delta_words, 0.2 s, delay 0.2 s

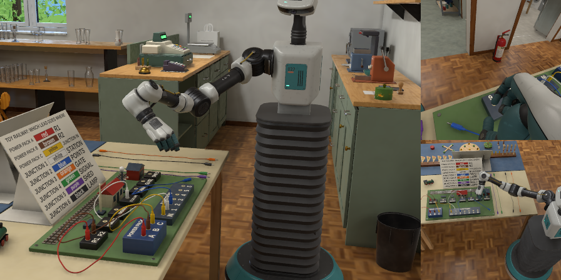R -121 511 1719, 36 90 24, 56 0 -83, 11, tips 17 29 106, 17 66 107, 6 43 74, -10 40 66, -21 39 60. Base. Camera 1416, 1 26 96, 100 -2 0

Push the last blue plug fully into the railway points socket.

R right 5 down 10 away 5 tipaway 0 open 1t500499500i500500500m500500500r500500500l500500500 B500500500
